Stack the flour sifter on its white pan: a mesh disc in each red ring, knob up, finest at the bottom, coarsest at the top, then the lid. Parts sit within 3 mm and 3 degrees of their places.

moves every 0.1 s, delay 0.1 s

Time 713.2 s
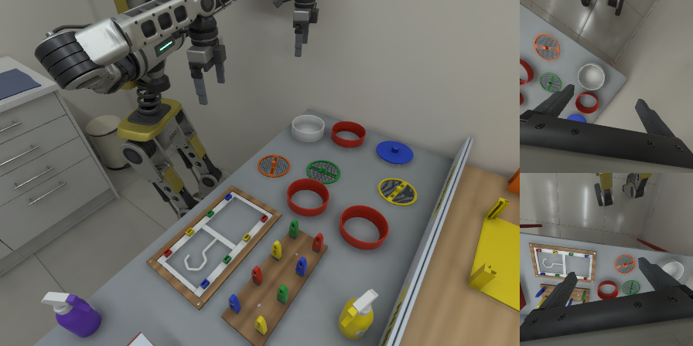C545 R464595424500600500528500596110e412552375 L531596496500600500528500596110e485553551

hold
B500500498
B500500491
B500500482
B500500474
L500500499 B500500466
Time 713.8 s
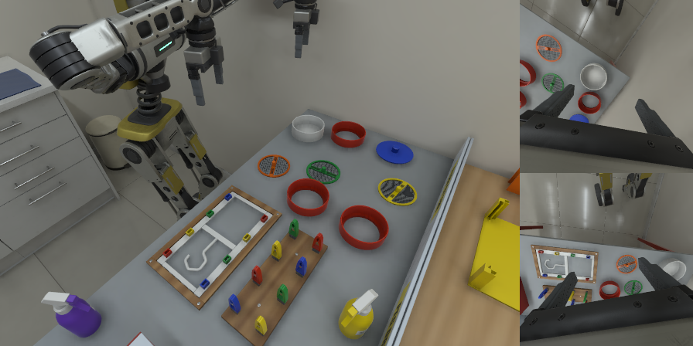C545 R462595422500600500530500595110e409552375 L531596493500600500531500595110e487553549

L500500499 B500500458
R499500499 B500500450
L499500499 B500500444
B500500438
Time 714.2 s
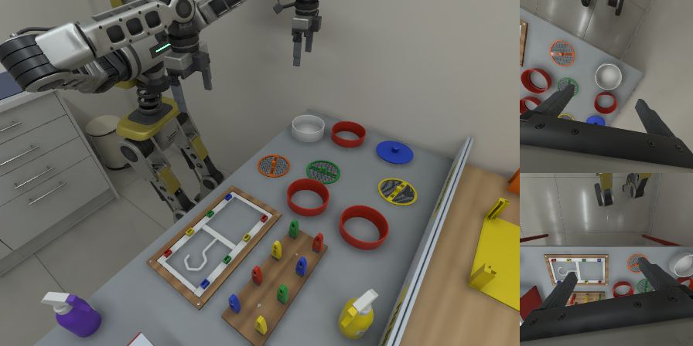C545 R452595414500600500542500591110e393552373 L530596475500600500543500591110e493553536

B500500433
L500500499 B500500428
B500500425
B500500422
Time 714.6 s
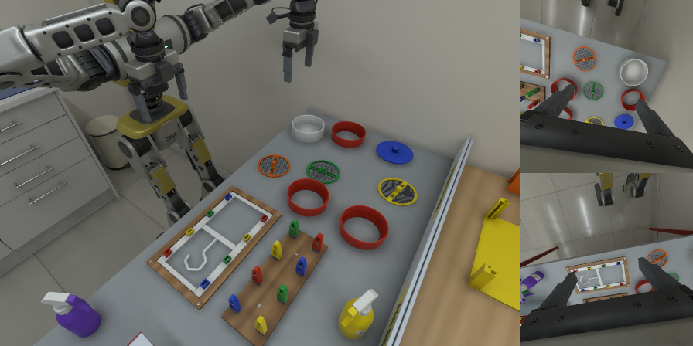C545 R434595403500600500560500580110e368552375 L523596447500600500560500580110e499553514

B500500421
B500500420
B500500420
B500500421
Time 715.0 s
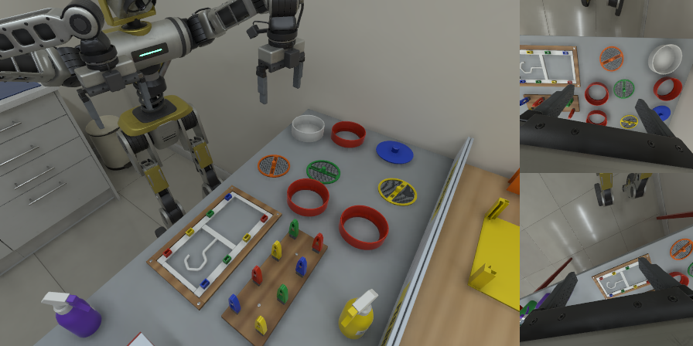C545 R411595395500600500577500563110e340552385 L507596416500600500578500563110e501553487

B500500424
B500500427
B500500430
B500500435
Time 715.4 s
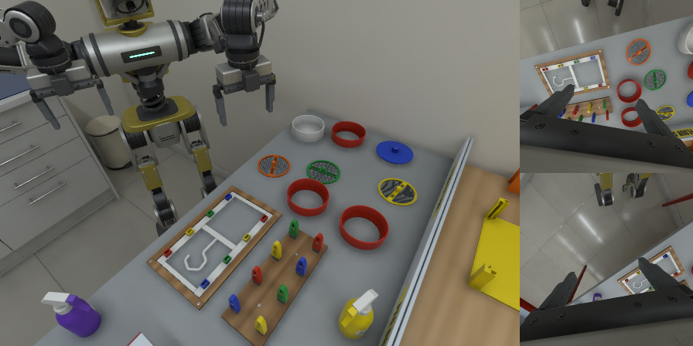C545 R387595393500600500590500543110e316552400 L485596391500600500590500543110e496553461

B500500441
B500500447
L501500501 B500500454
B500500461
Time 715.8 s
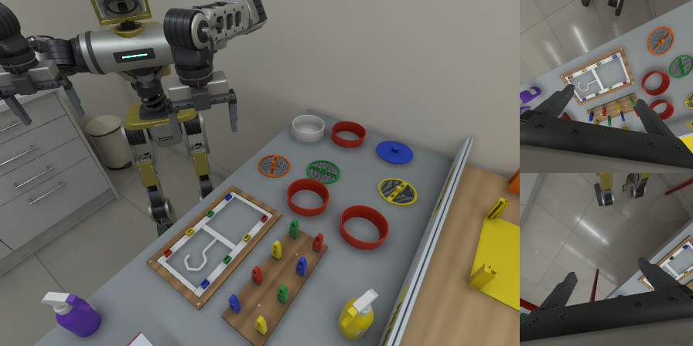C545 R368595396500600500597500526110e299552416 L464596375500600500597500525110e488553442

B500500469
B500500478
R501500500 L501500500 B500500487
B501500495
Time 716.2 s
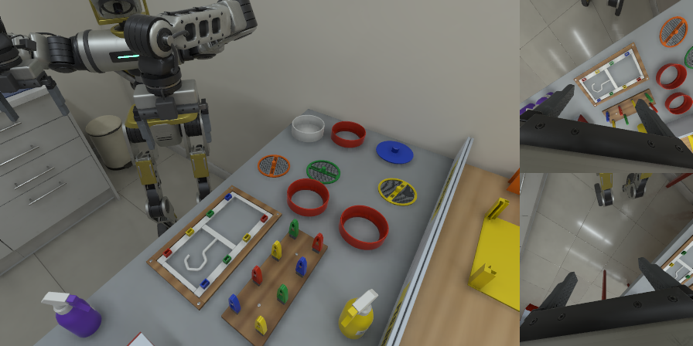C545 R358595399500600500599500516110e292552425 L452596369500600500599500515110e483553433

B508500499
L501500500 B520500501
B534500501
B546500500
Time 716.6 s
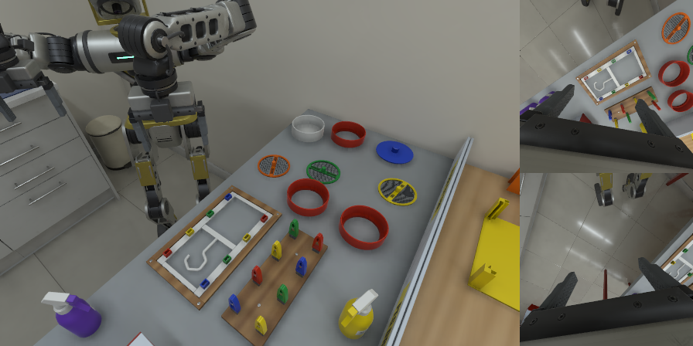C545 R358595396500600499599500515110e292552422 L452595365500600500599500514110e483553429

B554500500
B558500501
B559500501
B555500501
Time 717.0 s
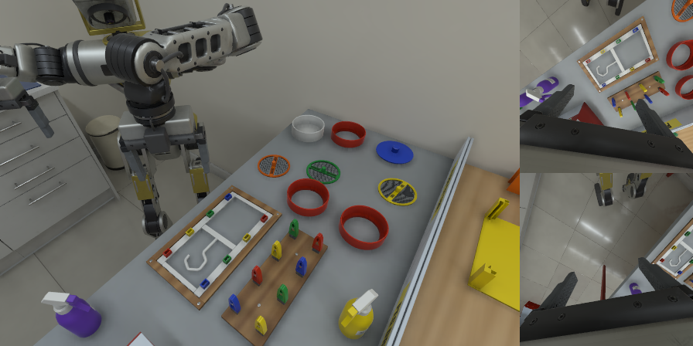C545 R362595373500600500599500515110e296552399 L456596342500600500599500515110e487553406

B547500501
B537500501
R500499502 B524500500
B510500500
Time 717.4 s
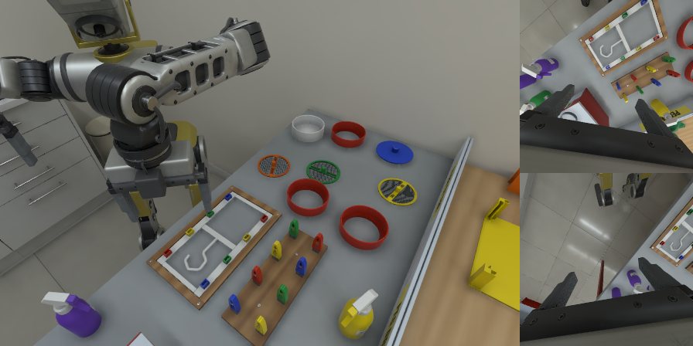C545 R366596351500600500599500515110e299552378 L460596320500600500599500515110e490553385

B500500508
B498500522
R501500500 B499500538
L502501499 B500500551
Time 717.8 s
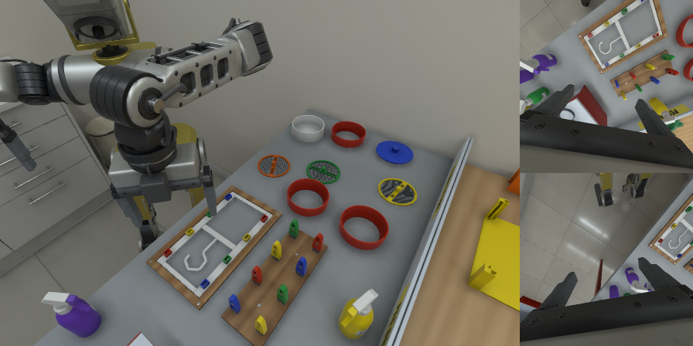C545 R368595348500600500598500518110e302552373 L463595321500600500598500518110e492553386

R502500499 L502501500 B501500561
B501500566
B501500567
L500500500 B500500563
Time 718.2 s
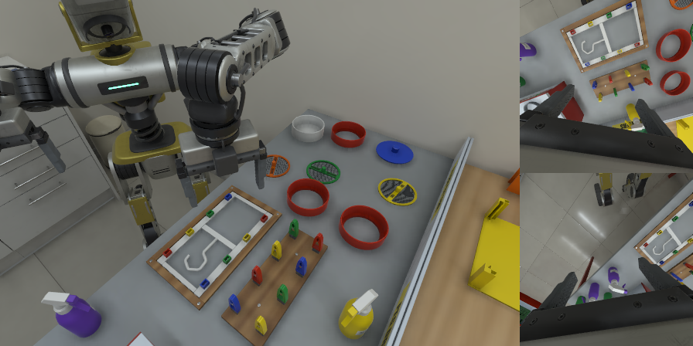C545 R387595344500600500593500536110e316552356 L485596334500600500594500535110e501553403

B500500554
B500500541
R499500500 L499500499 B500500526
B500500511
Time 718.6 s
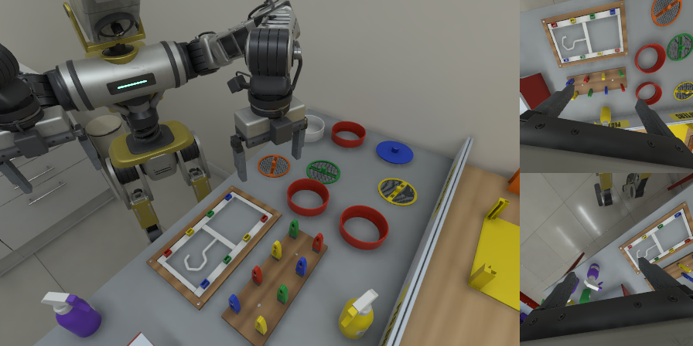C545 R404595343500600500586500551110e332552343 L502596350500600500586500550110e507553421

R498500500 L498500499
hold
hold
hold
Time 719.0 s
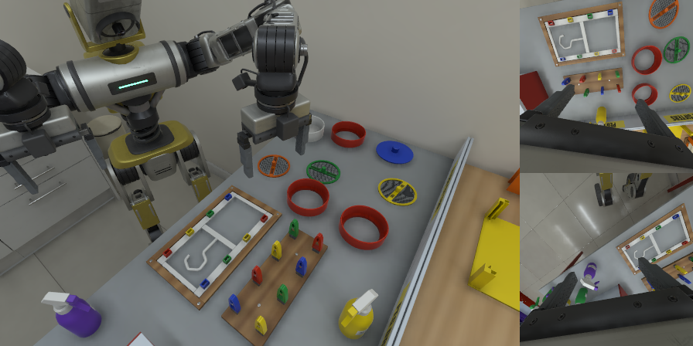C545 R405595343500600500585500552110e334552342 L503596352500600500585500552110e507553423

hold
L501504501
L504514504501500501500
L509528508502501502500e515520506
L512540513502501502500e522530510
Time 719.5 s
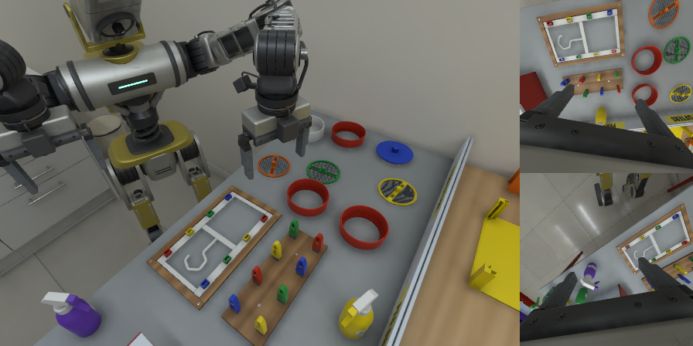C545 R405595343500600500585500552110e334552342 L504598353499600501585500552110e508554424

L514549519502501502500e525536516
L514554524e525539521
L514555528500500501500e524542527
L514551531e521541532
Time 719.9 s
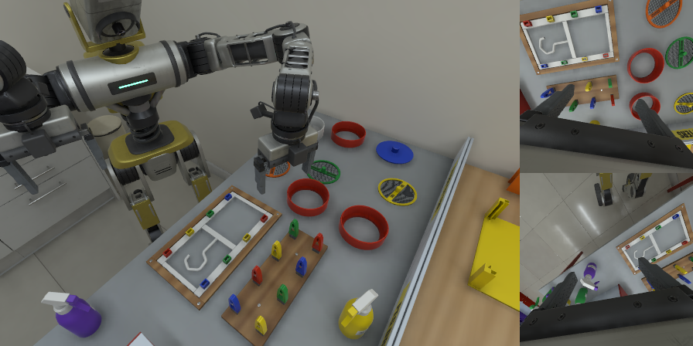C545 R405595343500600500585500552110e334552342 L509616359497600503586501551110e518569431

L513546531499499499500e516535532
Re500500500 L511538530498499498500e512530532
L508529527498499498500e508525530
L507521521499499498500e505516524
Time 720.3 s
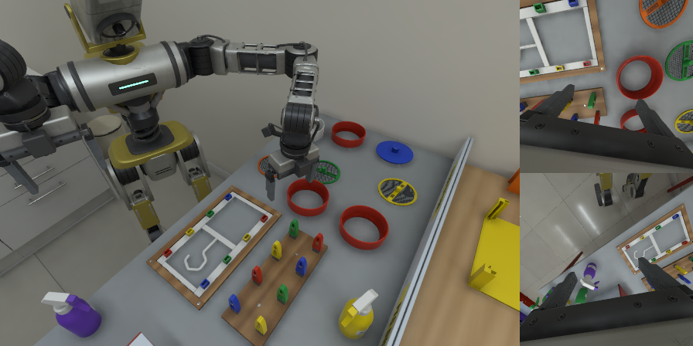C545 R405595343500600500585500552110e334552342 L515640374498600501586501551110e525585445

L505513513e502510513
L502505506
L500501502500500500500
hold
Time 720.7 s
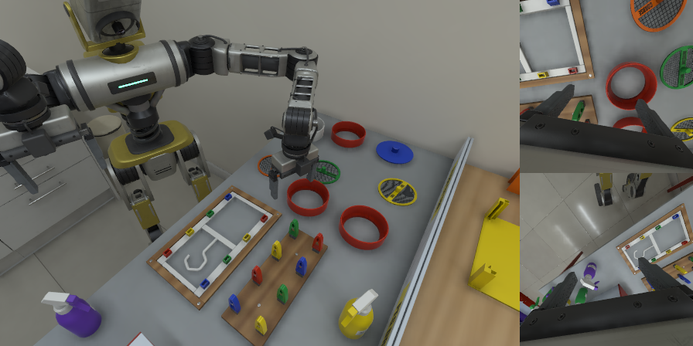C545 R405595343500600500585500552110e334552342 L517646381500600500585500552110e527590452

hold
L500504500500500500460
L500510501500500500460
L500517501500500500460
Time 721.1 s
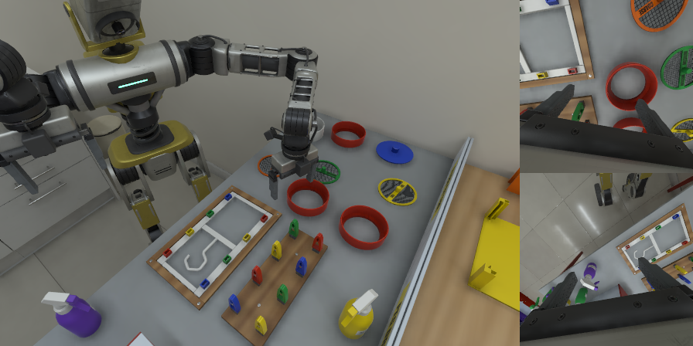C545 R405595343500600500585500552110e334552342 L517647381500600500585500552096e527591452

L500521501500500500460
L500525500500500500465
L501526500
L500525500
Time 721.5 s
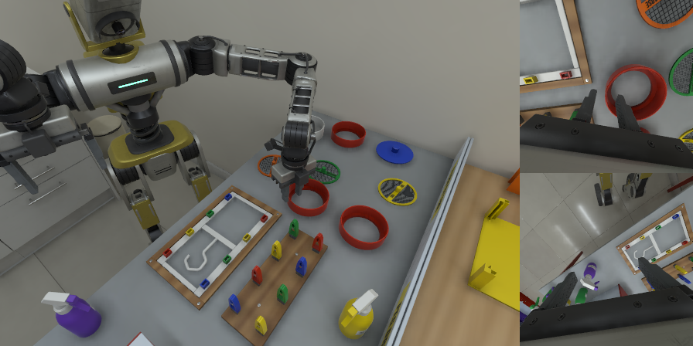C545 R405595343500600500585500552110e334552342 L517657381500600500585500552035e526594453

L500522500
L500515500
L500510501
hold
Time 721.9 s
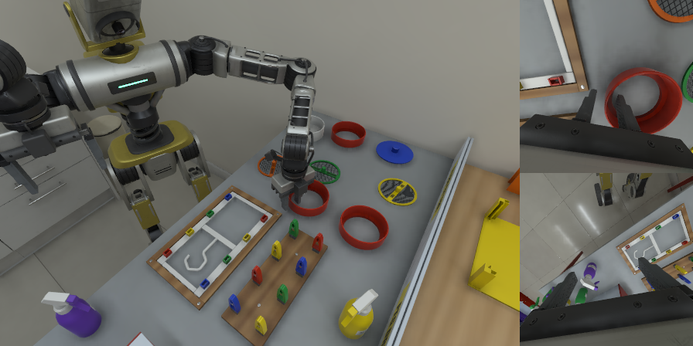C545 R405595343500600500585500552110e334552342 L517665381500600500585500552035e526598452

L500501500
hold
L500500500500500500465
hold
L500500500
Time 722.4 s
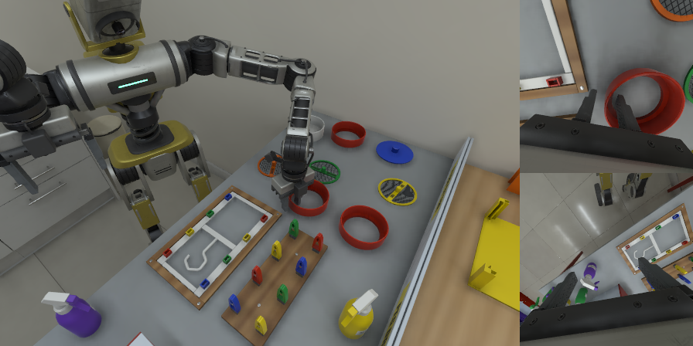C545 R405595343500600500585500552110e334552342 L517666381500600500585500552021e526598452

hold
hold
hold
L501493503
L502485508500499500500
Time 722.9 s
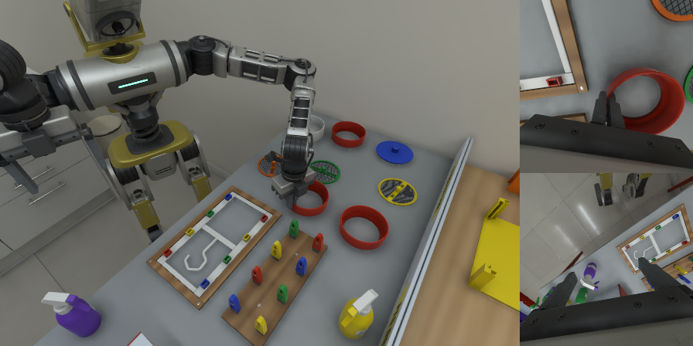C545 R405595343500600500585500552110e334552342 L517666381500600500585500552004e526598452

L503480519500497499500
L505480531500496500500
L508481541500496500500
L509483546500496500500
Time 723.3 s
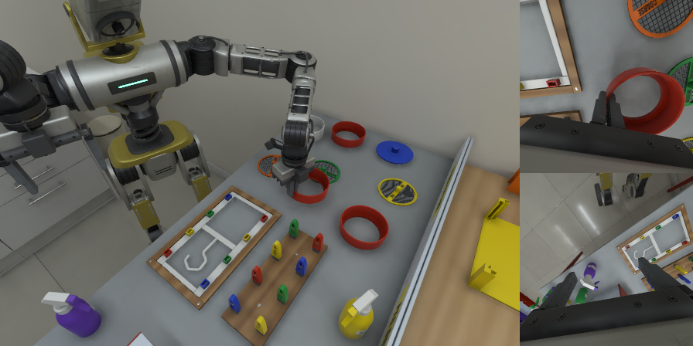C545 R405595343500600500585500552110e334552342 L518659390500600500583500555004e527595461

L509486548501496500500
L508488550501496500500
L508489550500496501500
L509491550500497501500
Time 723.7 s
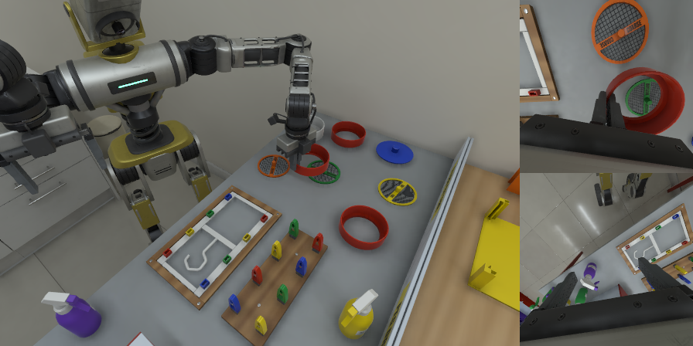C545 R405595343500600500585500552110e334552342 L522652411501600500580500561004e524590483

L510492550501497500500
L510493550501496500500e476490546
L509495550501496500500e472493544
L509496550500496500500
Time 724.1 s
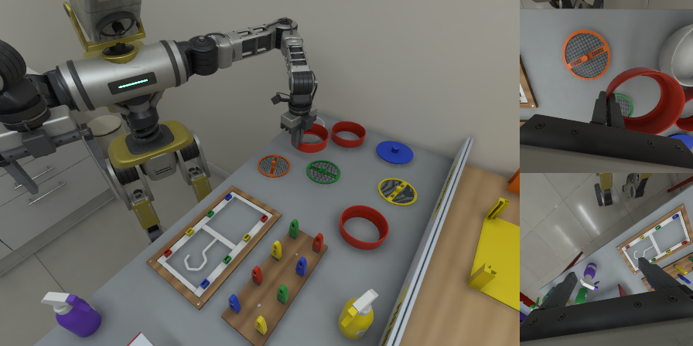C545 R405595343500600500585500552110e334552342 L525648431500600500577500564004e514584505

L509498551500496500500
L509501550501496500500
L508505544501496500500
L507508536501496500500e477497517
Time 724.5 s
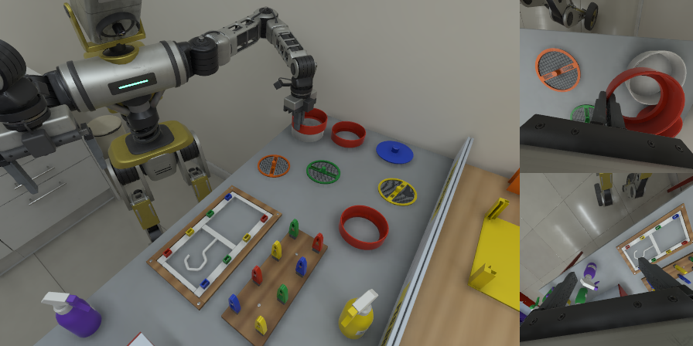C545 R405595343500600500585500552110e334552342 L528647456500600500572500569004e499580521

L505510523
L503510512500499500500
L501507505
hold
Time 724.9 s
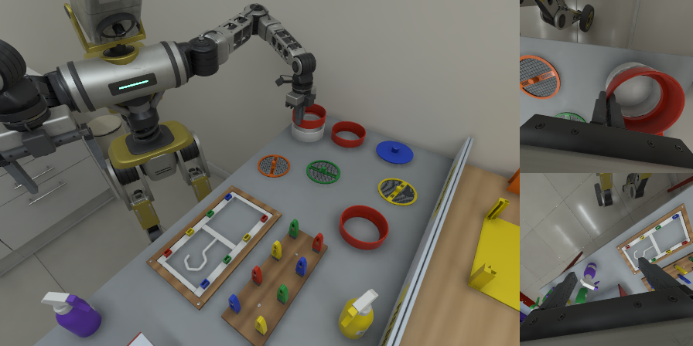C545 R405595344500600500585500552110e334552342 L530651467500600500570500572004e492579526

hold
hold
hold
L500502499
L501506499
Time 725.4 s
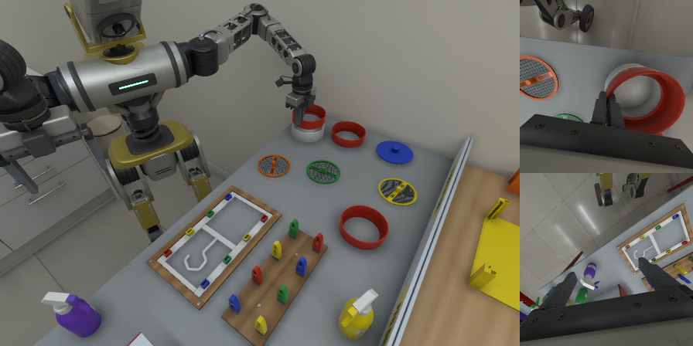C545 R405595343500600500585500552110e334552342 L530652468500600500569500572004e492579526

L501508500
L500509500
L500507500500500499500
L500505500
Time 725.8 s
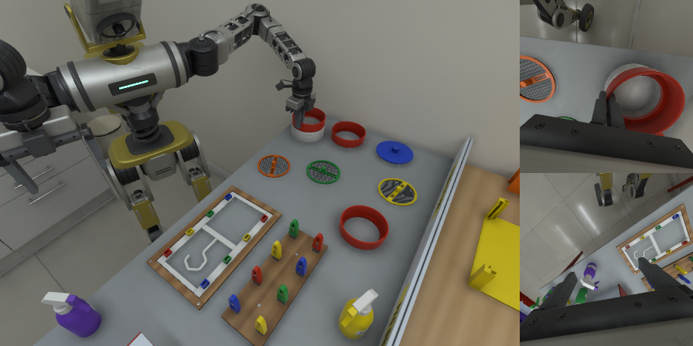C545 R405595343500600500585500552110e334552342 L530656467500600500569500572004e493579525

hold
hold
L500501500500500500531
hold
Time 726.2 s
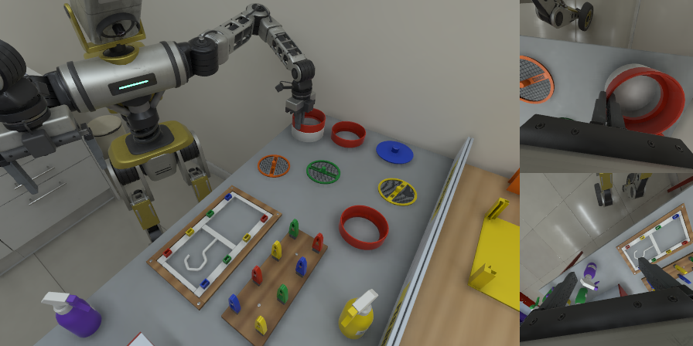C545 R405595343500600500585500552110e334552342 L530657467500600500569500572004e493579525

hold
hold
L500498500
L500490500499499499500
L501482499498498498500
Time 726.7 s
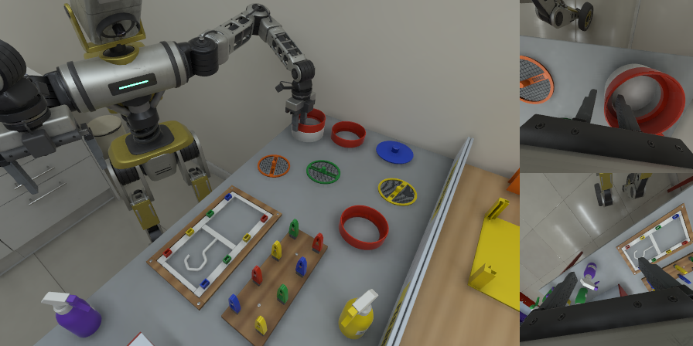C545 R405595343500600500585500552110e334552342 L530657467500600500569500572035e493579525

L507477493497497497500
L515476485496497496500e504506498
L526482474495497495500e517509489
L534488466495496495500e527507481
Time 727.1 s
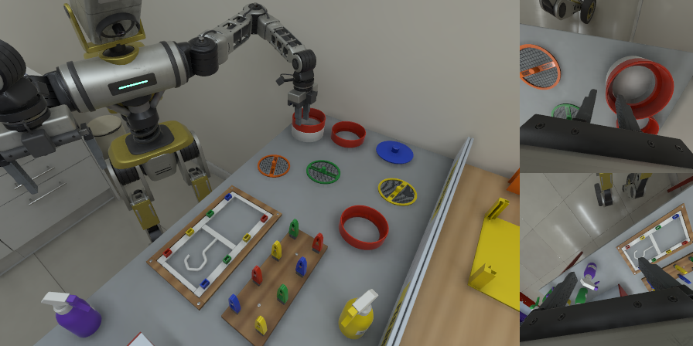C545 R405595343500600500585500552110e334552342 L533649465504600497567500574035e492579526

L538493461495496495500e531507476
L539496460495497494500e531508472
L539499460496497494500
L539500460496496494500
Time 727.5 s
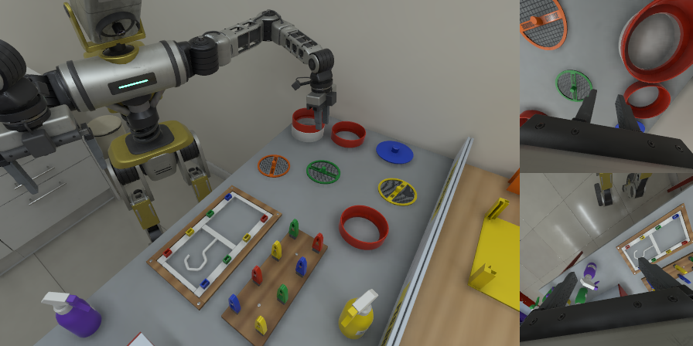C545 R405595343500600500585500552110e334552342 L550643448514598489562500578035e505583516

L539501460496496494500
L539503460495497494500
L539504461495497494500
L539505461496497494500
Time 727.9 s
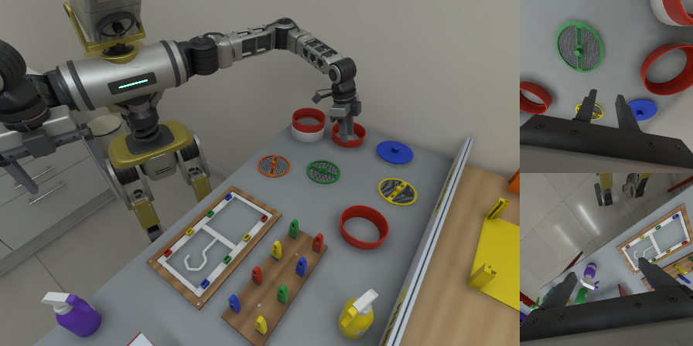C545 R405595343500600500585500552110e334552342 L568644431522596484558500582035e517585501

L539506461496497493500
L539508461496496493500
L540510462496496493500
L538512462496497493500
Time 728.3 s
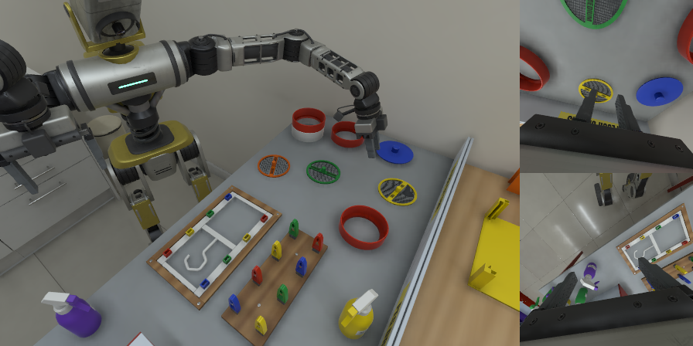C545 R405595343500600500585500552110e334552342 L586646414532593480553500585035e525589482

L534514466496497493500e504508454
L529515472497497493500
L520514482498497495500
L511514491499498497500
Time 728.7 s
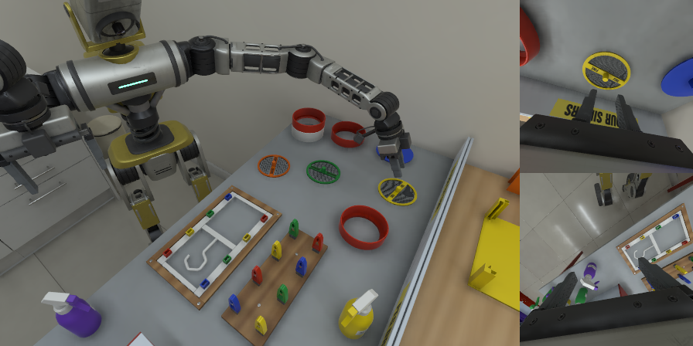C545 R405595343500600500585500552110e334552342 L599652401540589477549500587035e527593462

L505509497
hold
hold
hold
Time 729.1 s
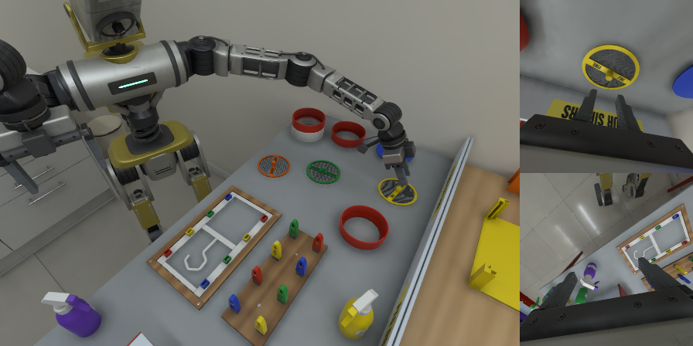C545 R405595343500600500585500552110e334552342 L604656397544587477547500588035e527595457

L500509500
L500518500
L500521500
L500520500
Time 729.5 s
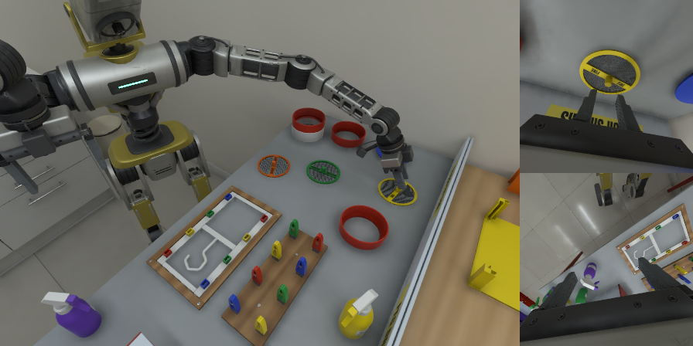C545 R405595343500600500585500552110e334552342 L604661397544587477547499588035e526597456

L499515499
L500510500
L500505500
hold
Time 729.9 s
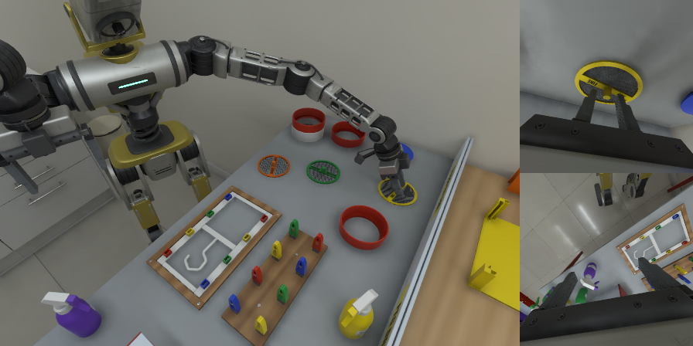C545 R405595343500600500585500552110e334552342 L604667397544587477547500588035e525600454

hold
L500500500500500500465
L500500500
hold
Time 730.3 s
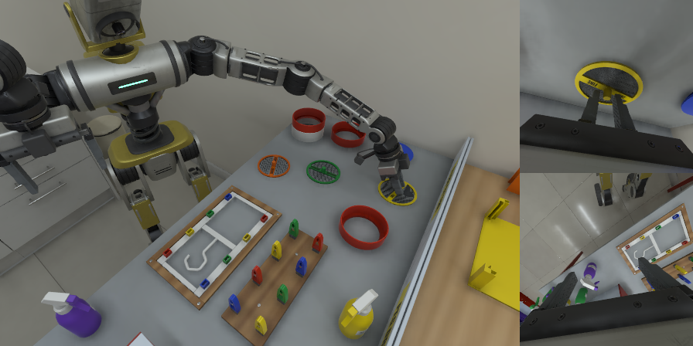C545 R405595343500600500585500552110e334552342 L604667397544587477547500588013e525601453

hold
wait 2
L498492503500497500500
L495484508500494500500
L488479518499491500500
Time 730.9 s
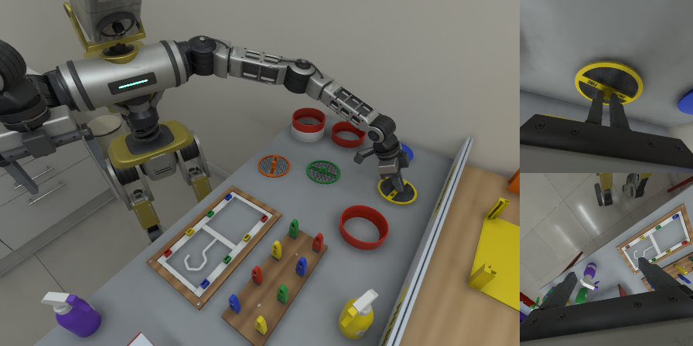C545 R405595343500600500585500552110e334552342 L603665398545587478545500589013e526600455

L481479528500488500500
L475480535500486500500
L472481539500486500500
L471483542500486501500
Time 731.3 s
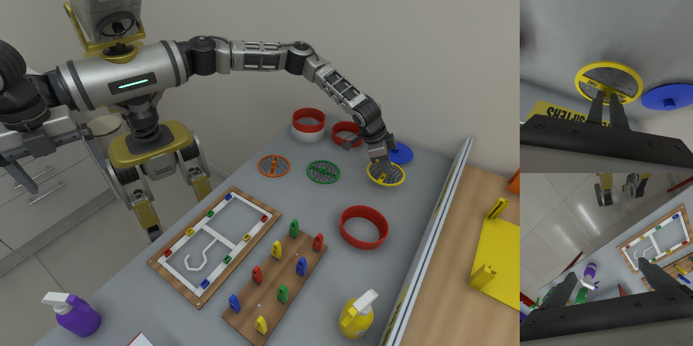C545 R405595343500600500585500552110e334552342 L593656410549586486527500596013e526593472

L470484542500486501500
L470486543500486501500
L470487543500486500500
L470488543501486500500
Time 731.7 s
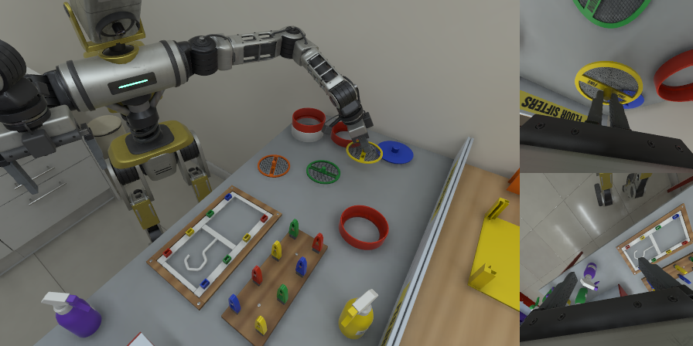C545 R405595343500600500585500552110e334552342 L580649429550586497506500600013e521588492

L470489543501486501500e483492534
L470490544500486501500e480494533
L469491544500486501500e477496533
L469492544500485501500e475493530
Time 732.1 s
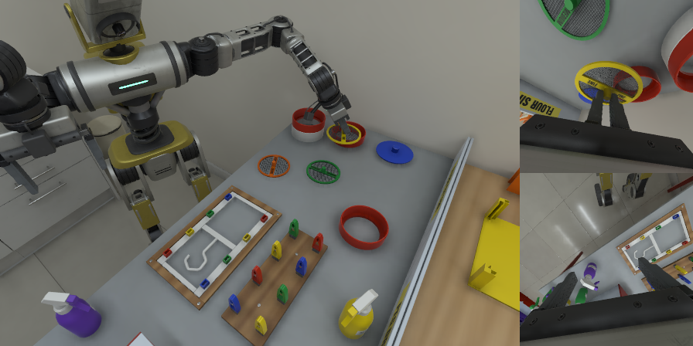C545 R405595343500600500585500552110e334552342 L566644447550586507485500599013e513584507

L470494544500486501500e473492528
L470496545501486501500e470493529
L470497544501486500500e468494527
L472501539500486500500e470495522
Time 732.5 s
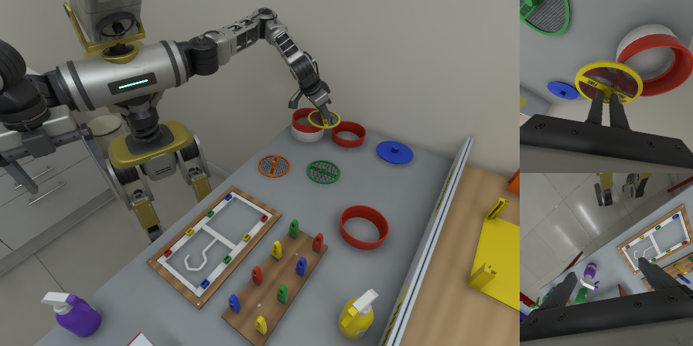C545 R405595343500600500585500552110e334552342 L553642464547587517467500594013e500581520

L477505532500487501500
L485508522500490501500
L492510512500494500500
L497507505500497500500
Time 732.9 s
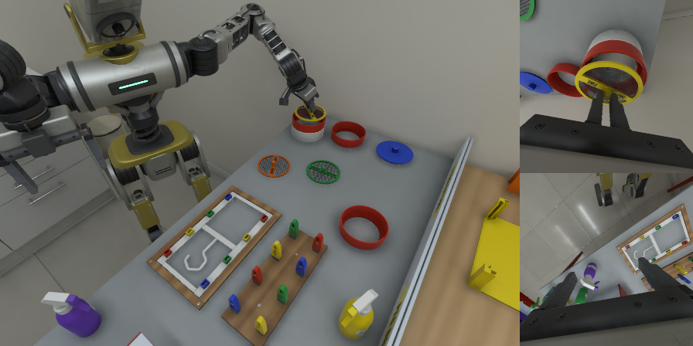C545 R405595343500600500585500552110e334552342 L543644478543587526449500586013e489579527

hold
hold
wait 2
L500503500
L501506500
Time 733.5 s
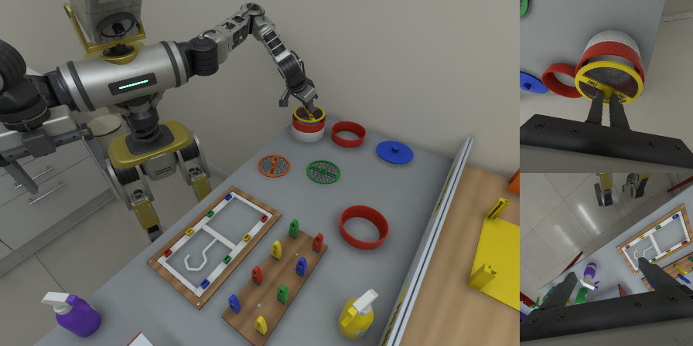C545 R405595343500600500585500552110e334552342 L542645479542587526448500585013e488579528

L501509500
L500512500
L500513501
L500513501
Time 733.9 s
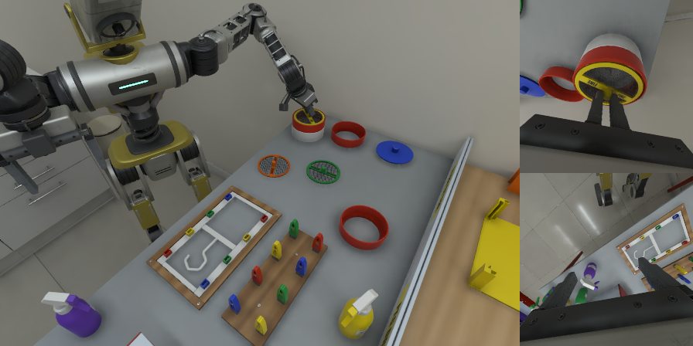C545 R405595343500600500585500552110e334552342 L542650479542587526448500585013e490579527

L500512500
L500511500
L500508500
L500505500
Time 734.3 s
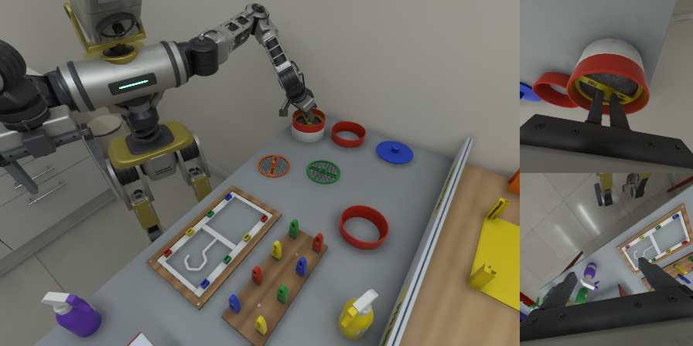C545 R405595343500600500585500552110e334552342 L542655479542587526448500585013e492579526

hold
hold
hold
L500500500500500500522
hold
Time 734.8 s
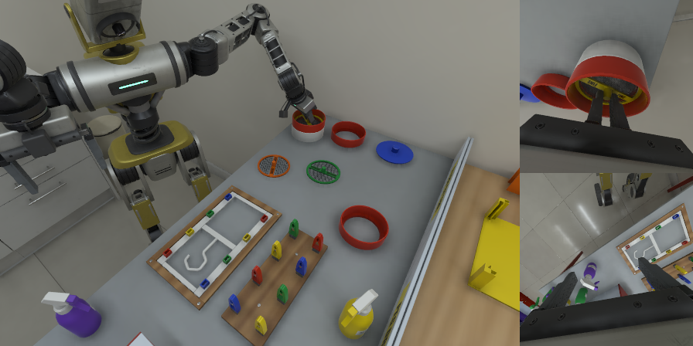C545 R405595343500600500585500552110e334552342 L542656479543587526448500585013e492579525

hold
hold
L500495499500500502500
L500487499499500504500
